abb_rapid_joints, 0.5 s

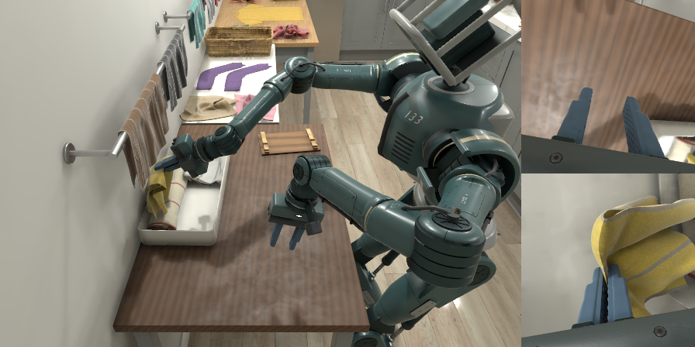R joints 96 4 -116 59 -143 48 2, 746 -24 182, 91 -1 -42, -42 0 -91, 3. L joints 118 57 -118 125 -94 73 -23, 419 226 153, 26 1 -97, 97 0 26, 34. Torso joints 355. Base. Camera 459 842 819, 1 -80 -61, -100 0 -2
T_ROB_R: MoveAbsJ [96.4,3.8,-116.1,58.9,-143.1,47.6,2.2], vmax, fine, tool0;
T_ROB_R: g_MoveTo 3.3;
T_ROB_L: MoveAbsJ [118.4,56.9,-117.9,125.2,-93.8,72.8,-22.9], vmax, fine, tool0;
T_ROB_L: g_MoveTo 34.1;
Set_torso [355.4];
Set_base [0.0,0.0,0.0];

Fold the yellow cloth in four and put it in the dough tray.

T_ROB_R: MoveAbsJ [97.1,4.1,-118.0,60.4,-141.1,47.0,2.8], vmax, fine, tool0;
T_ROB_R: g_MoveTo 0.0;
